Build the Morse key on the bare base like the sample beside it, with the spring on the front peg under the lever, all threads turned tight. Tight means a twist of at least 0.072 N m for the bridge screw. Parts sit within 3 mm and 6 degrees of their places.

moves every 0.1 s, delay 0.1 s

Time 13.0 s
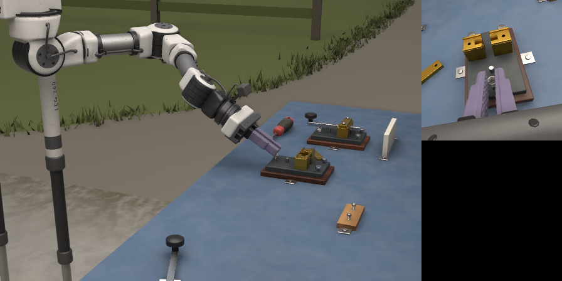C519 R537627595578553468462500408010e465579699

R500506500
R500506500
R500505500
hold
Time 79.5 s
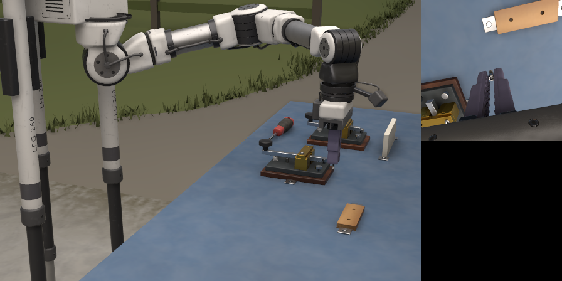C519 R560617550500600499463500407008e524559633

R496493533500446501500
R496493534500446500500
R496493535500445500500
R495494536500445500500
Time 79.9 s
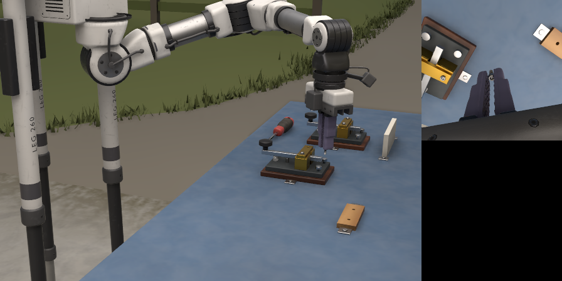C519 R559614564500600500537500407008e519552646

R495496538500446500500e487498533
R495497541500447500500e486502535
R495499544500448500500e482497535
R495503544500456500500
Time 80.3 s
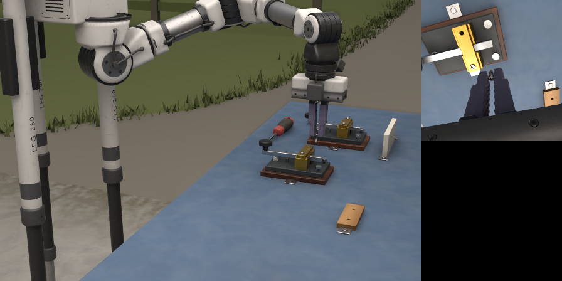C519 R557612582500600500595500468008e513549659

R495510539500466500500
R497514525500481501500
R499514510
R500509501
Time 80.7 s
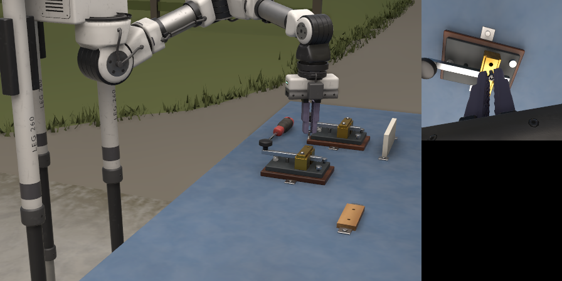C519 R555616595500600500600500509008e506547671

hold
hold
hold
R500502499
R499505499
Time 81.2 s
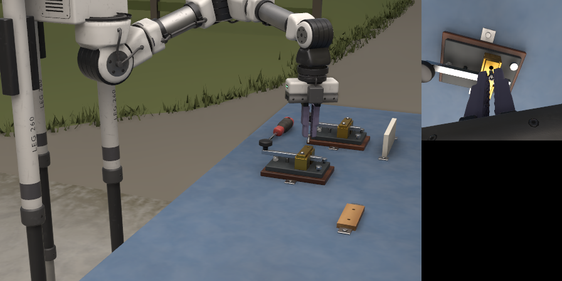C519 R555617595500600500600500508008e506548671

R499506499
R500506500
R500507500
R500508500
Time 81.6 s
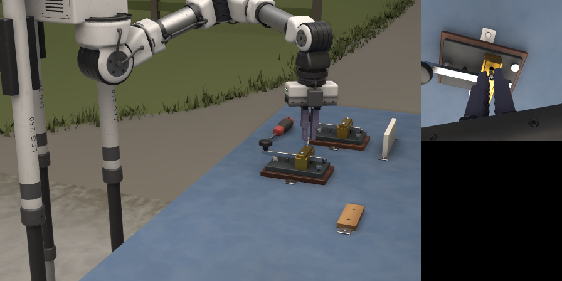C519 R555619595500600500600500508008e507549671

R500509500
R500511500
R500513500
R500515500
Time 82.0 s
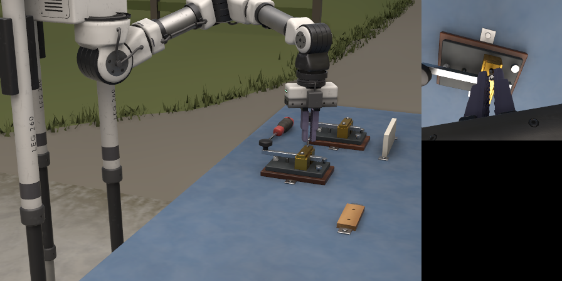C519 R555620595500600500600500508008e507549671

hold
hold
hold
R500509499
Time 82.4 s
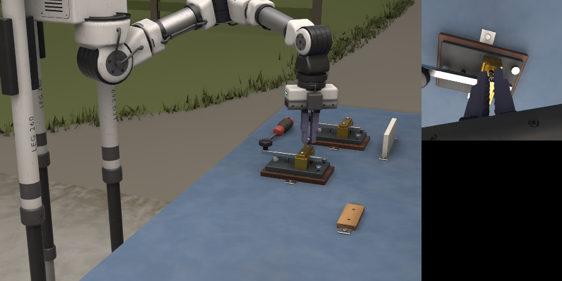C519 R555621595500600500600500508008e507550671

R500507499
R500504499
R500501500
R500499500
R500497500
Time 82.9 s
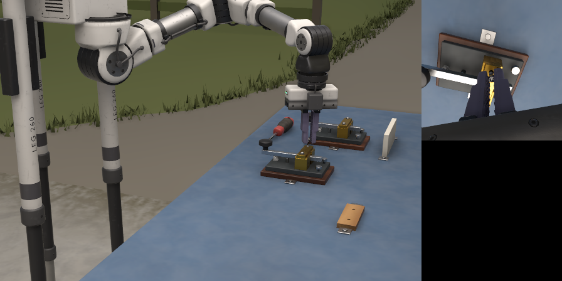C519 R555621595500600500600500508008e507550671

hold
hold
hold
R500501499
R500503497
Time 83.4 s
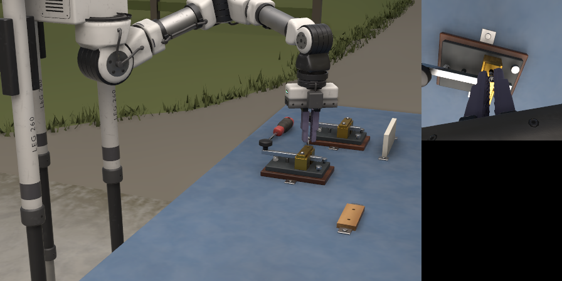C519 R555620595500600500600500508008e507549671

R500504497
R500504498
R500505499
R500507499
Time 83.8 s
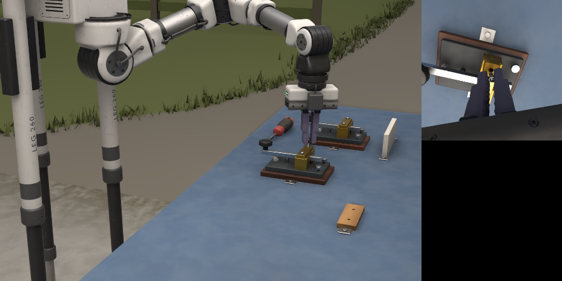C519 R555621595500600500600500508008e507550670

R500508500
R500510500
hold
hold
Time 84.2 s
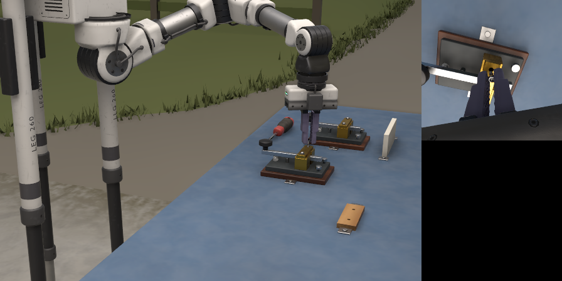C519 R555621594500600500600500508008e507550670

hold
R500507500
R500505500
R500502500
R500499500
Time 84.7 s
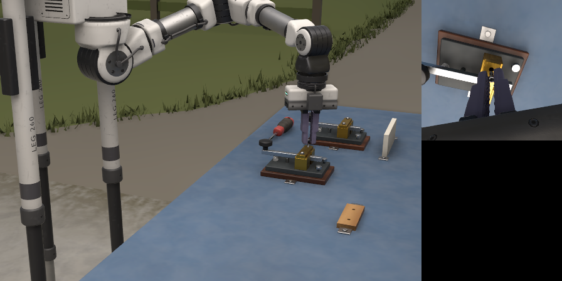C519 R555621594500600500600500508008e507550670

R500497500
R500495500
hold
hold
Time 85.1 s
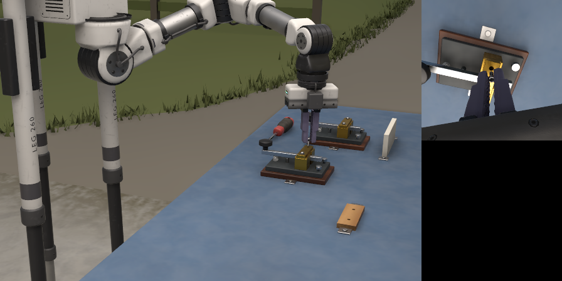C519 R555620594500600500600500508008e507549670

hold
R501501502
R501501503
R501502503
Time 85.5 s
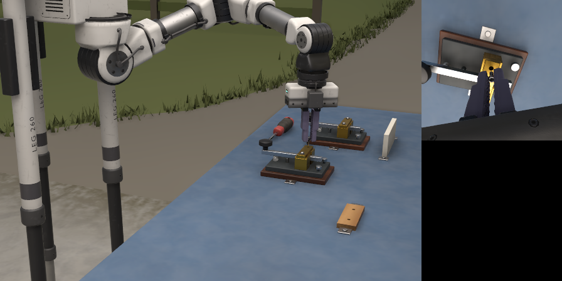C519 R555620595500600500600500508008e507549670

R500502501
R500504500
R500505500
R500506500
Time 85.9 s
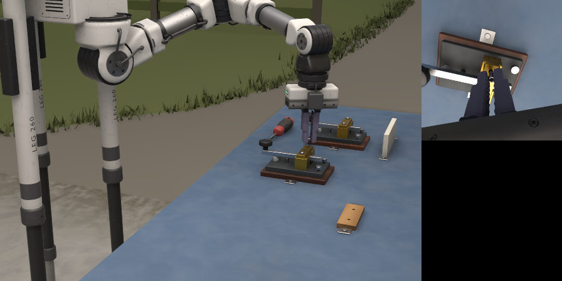C519 R555621595500600500600500508008e507549671

R500506500
R500505500
R500504500
hold
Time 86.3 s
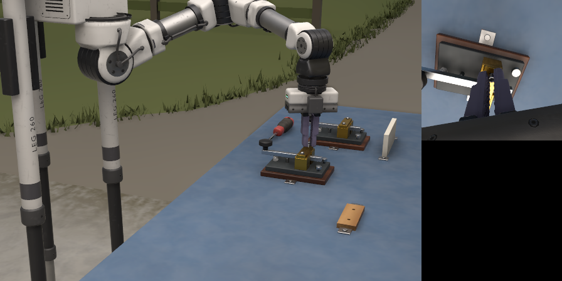C519 R555623595499600500600501508008e507550671

R500501500
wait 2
R500498500
R500495500
R500493500
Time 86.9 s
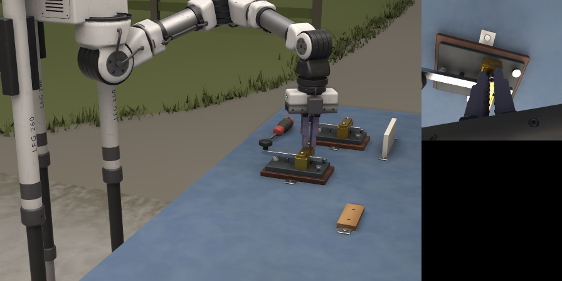C519 R555623595500600500600500508008e507550671

R500492500
R500493500
R500494500
hold
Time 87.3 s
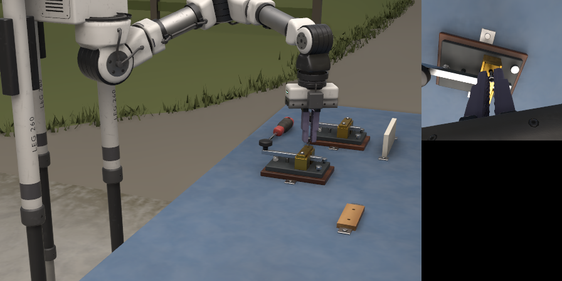C519 R555620595500600500600500508008e507549671

hold
hold
R500503500
R500506500
R500507500
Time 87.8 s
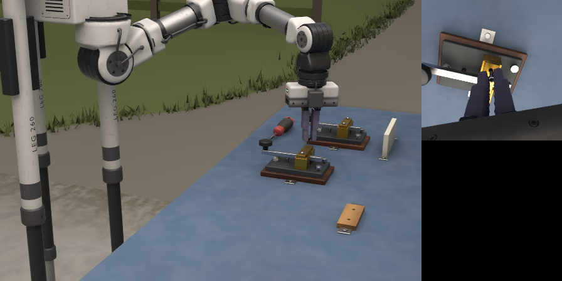C519 R555620595500600500600500508008e507549671

R500507500
R500505500
R500504500
hold
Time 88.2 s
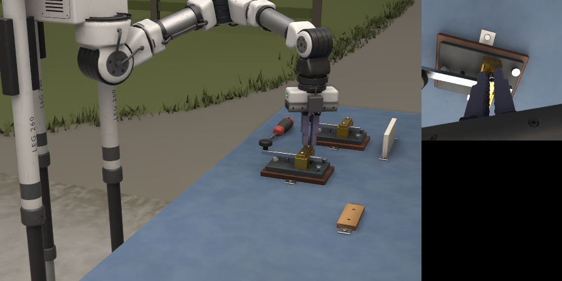C519 R555623595499600500600500508008e507550671

hold
hold
R500500500500500500510
R500500500500500500506
hold
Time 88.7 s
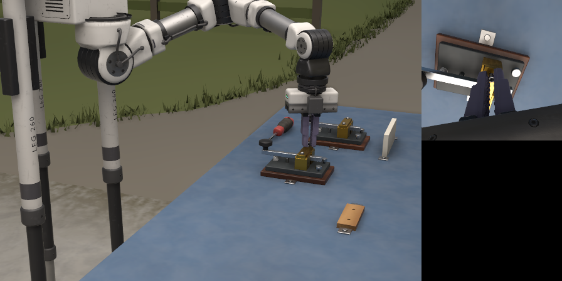C519 R555623595500600500600500508008e507550671

hold
hold
hold
hold
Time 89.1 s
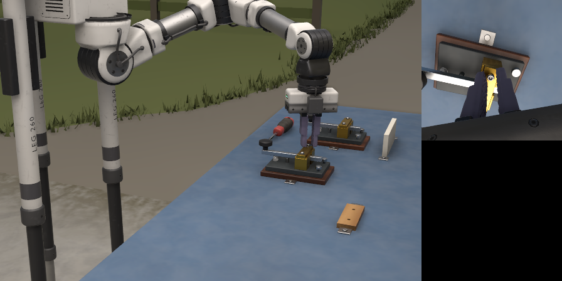C519 R555623595500600500600500508014e507550671

hold
hold
R499500500500500500486
hold
R499500500
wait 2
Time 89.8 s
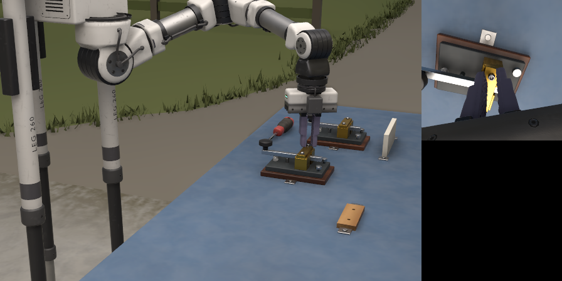C519 R555623595499600500600500508011e507550671

hold
hold
hold
R500500500500524500500
R500500500500548500500e502514505
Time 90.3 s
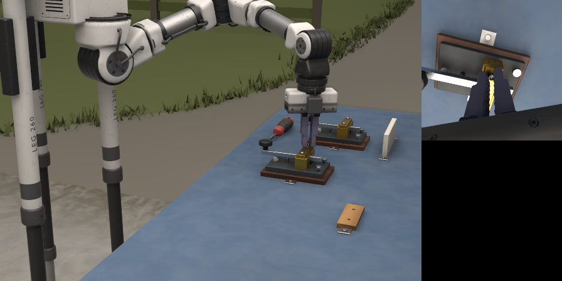C519 R555623595500600500600500506008e507550671

R500501500500560500500
R500501500500561500500
R500501501500562500500
R500501501500562500500
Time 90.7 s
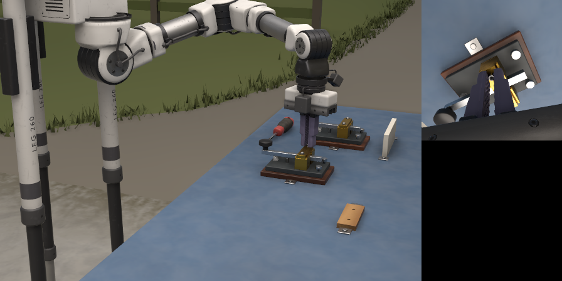C519 R555623595500600500571500430008e508555672

R500501501500562500500
R500501500500561500500
R500501500500561500500
R500501501501562501500e502512501
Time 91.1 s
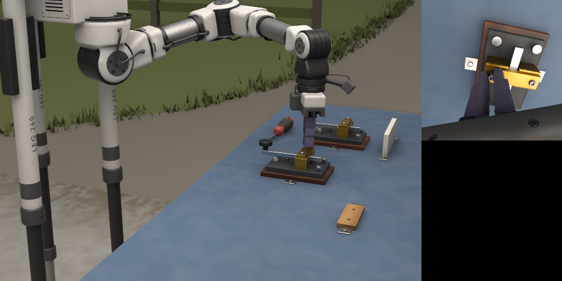C519 R555623595500600500492500400008e509560673

R500501501501562501500
R500501501500561500500
R500501501500561500500
R500501501500562500500
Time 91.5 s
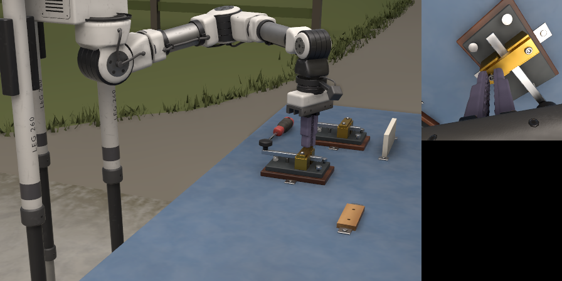C519 R555623595500600500425500434008e509564674

R500501501501562501500
R500501501501561501500
R500501501501561500500
R500501501500562500500
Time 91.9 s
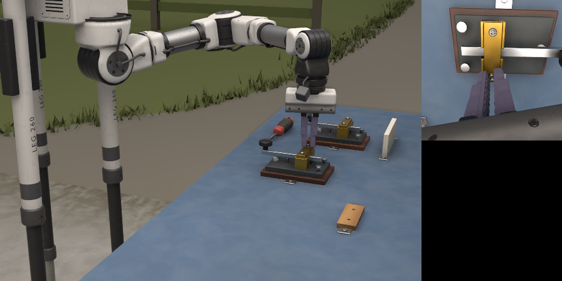C519 R555623595500600500401500515008e510567674

R500501501501562500500
R500501501501561501500e502509499
R500501501501561501500
R500501500500562501500
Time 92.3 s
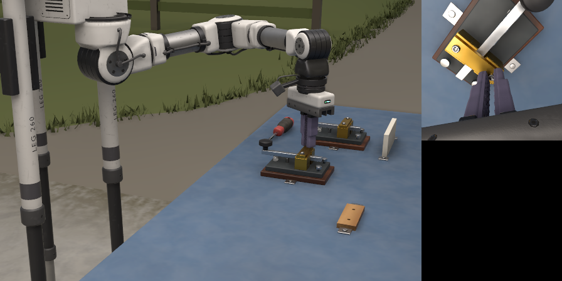C519 R555623595500600500448500585008e510570674

R500501501500562500500
R500501501501562500500
R500501501501561500500
R500501500501557500500
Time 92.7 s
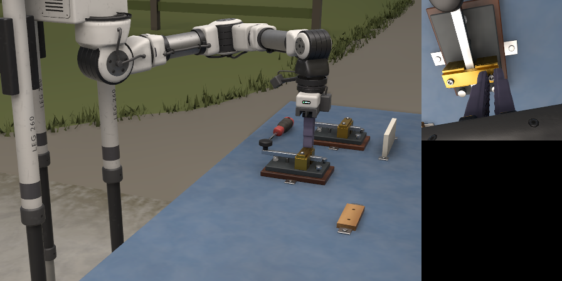C519 R555623595500600500542500591008e510572674

R500501500500537500500
R500501501500516500500
hold
hold
